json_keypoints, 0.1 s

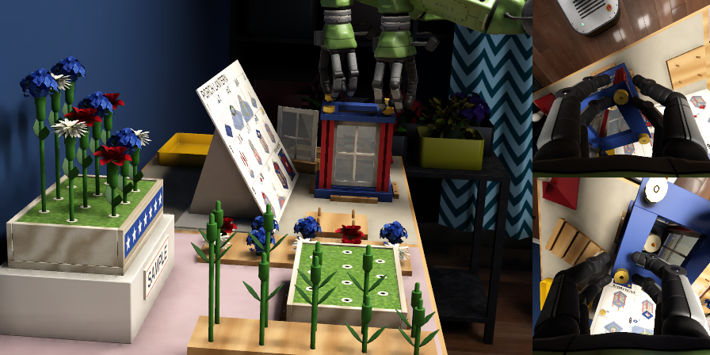R 620 -65 210, -7 -3 -100, -35 94 0, 29, tips 19 -23 146, 18 23 147, -18 23 146, -18 -23 146. L 501 71 211, -7 3 -100, 44 90 0, 30, tips 18 23 147, 18 -23 147, -18 -23 147, -18 23 146. Base. Camera 620 1903 537, 8 -96 -26, -100 -9 3
{"right": {"points": [628.1, -61.4, 330.0, 628.6, -87.9, 210.4, 611.5, -41.5, 210.2], "thumb": [18.7, -22.9, 146.3], "index": [18.4, 22.6, 146.8], "middle": [-18.4, 23.5, 146.3], "ring": [-18.4, -23.0, 146.4]}, "left": {"points": [508.8, 67.3, 331.2, 511.8, 93.2, 211.4, 489.8, 48.5, 211.6], "thumb": [18.4, 22.7, 147.0], "index": [18.4, -23.1, 146.5], "middle": [-18.4, -22.6, 146.8], "ring": [-18.4, 23.2, 146.5]}, "base": [0.0, 0.0, 0.000]}

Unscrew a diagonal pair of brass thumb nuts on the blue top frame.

{"right": {"points": [627.6, -57.0, 330.0, 614.8, -80.5, 210.4, 622.9, -31.4, 210.3], "thumb": [18.7, -22.2, 146.5], "index": [18.4, 22.5, 146.4], "ring": [-18.4, -23.1, 146.4]}, "left": {"points": [511.8, 70.0, 331.5, 527.2, 91.1, 211.7, 485.6, 62.9, 211.9], "thumb": [18.4, 22.9, 147.0], "index": [18.4, -23.4, 146.6], "middle": [-18.4, -22.9, 146.9], "ring": [-18.4, 23.4, 146.5]}}
